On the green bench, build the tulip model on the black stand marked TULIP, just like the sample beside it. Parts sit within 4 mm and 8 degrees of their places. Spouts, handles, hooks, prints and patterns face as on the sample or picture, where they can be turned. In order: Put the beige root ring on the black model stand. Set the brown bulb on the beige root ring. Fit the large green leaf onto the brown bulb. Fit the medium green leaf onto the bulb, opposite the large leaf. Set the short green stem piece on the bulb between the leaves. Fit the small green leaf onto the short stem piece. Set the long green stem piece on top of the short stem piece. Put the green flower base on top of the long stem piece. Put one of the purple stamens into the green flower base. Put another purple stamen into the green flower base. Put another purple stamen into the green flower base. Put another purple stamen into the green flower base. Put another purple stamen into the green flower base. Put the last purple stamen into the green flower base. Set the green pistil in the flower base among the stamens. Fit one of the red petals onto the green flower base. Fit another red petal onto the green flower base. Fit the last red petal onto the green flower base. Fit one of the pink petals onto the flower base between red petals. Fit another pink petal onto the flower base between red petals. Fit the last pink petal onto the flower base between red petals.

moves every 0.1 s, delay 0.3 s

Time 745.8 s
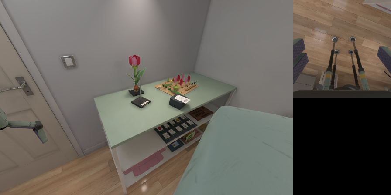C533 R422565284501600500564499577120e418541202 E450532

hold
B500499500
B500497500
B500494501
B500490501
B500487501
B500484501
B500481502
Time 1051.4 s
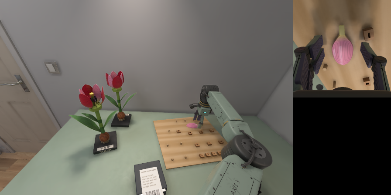C532 R586637390503600500484501401067e576585300 E514531

R498513500
R500508500
hold
hold
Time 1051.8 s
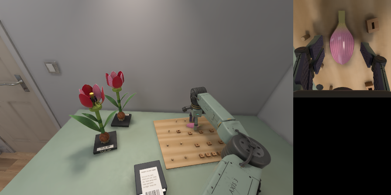C532 R583642391511599499486501401067e576586301 E514531

R500499500500500500474
hold
R500500500
hold
hold
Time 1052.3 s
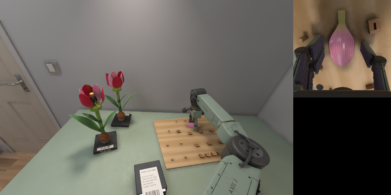C532 R583643391510599499486501401067e576587301 E514531

hold
hold
hold
hold
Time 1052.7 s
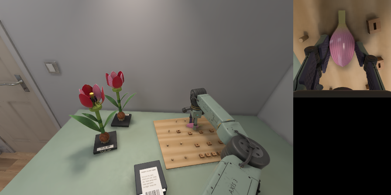C532 R583643391511599499486501401046e576587301 E514531

hold
R500488500
R501475500501501500500
R505467498508506502500
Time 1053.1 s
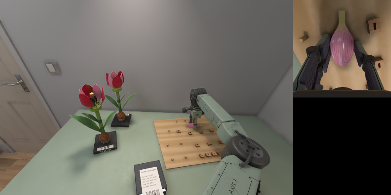C532 R583643391510599499486501401043e576587301 E514531

R510468495515512504500
R515472493522518507500
R518477493526522510500
R519481492527522513500
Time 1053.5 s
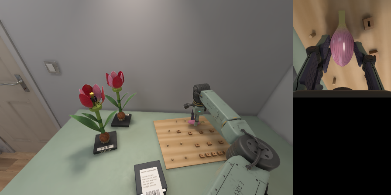C532 R585631390508599509477511403043e581582294 E514531

R519482492527521516500
R519482491527520518500e512539450
R519482491526520519500
R520483491526518521500
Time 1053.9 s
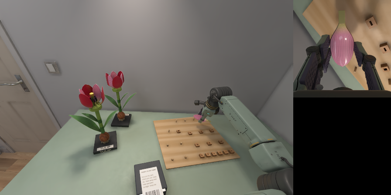C532 R592623387501591541449536422043e589587277 E514531

R519484492526516523500
R519487492526514525500
R518490492524511526500
R518495492524509527500
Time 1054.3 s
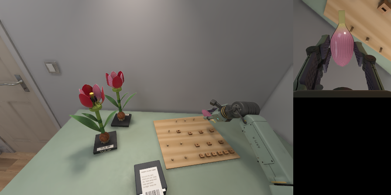C532 R600615383494568573419540457043e593604257 E514531

R517501492523508527500
R513514494520505524500
R508524496515503518500
R503519499508501509500
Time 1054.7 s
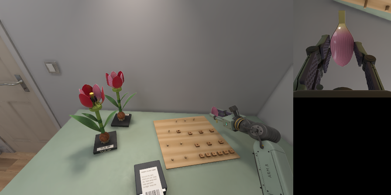C532 R608611379488534593403516482043e586626247 E514531

hold
R500500500500500500500
hold
hold
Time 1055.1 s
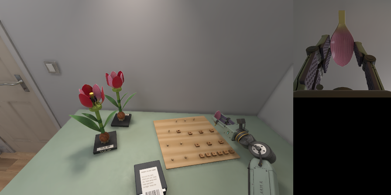C532 R611618378487513598401497487043e575642246 E514531

hold
R499500501e508490492
Re516479483
Re519473480
Re518470481
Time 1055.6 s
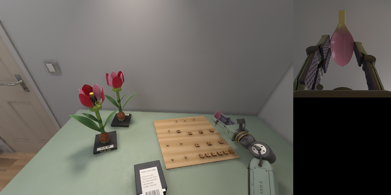C532 R611618378487514598401497487043e575642246 E514531

Re517468483
Re516468486
Re514469488
Re512470491
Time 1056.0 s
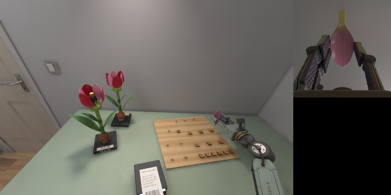C532 R611618378487513598401497487043e582632238 E514531

Re509474493
Re506482496
hold
R500501500
